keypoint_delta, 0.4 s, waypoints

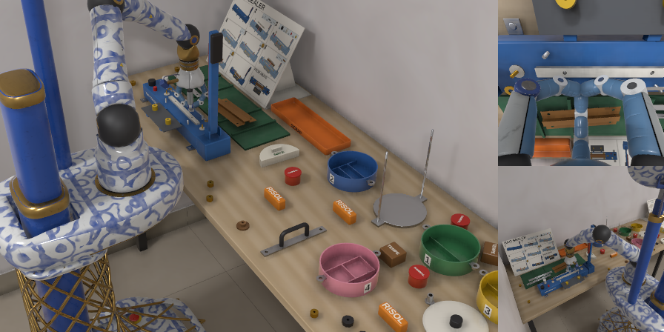R -186 1170 1973, 0 100 0, -2 0 100, 1, tips 0 -8 132, 7 4 132, -8 5 132. Base. Camera 1245, 0 58 82, 100 0 0

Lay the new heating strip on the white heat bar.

R493501495501501507501500498t500501499i497499498m503498498 B500500500
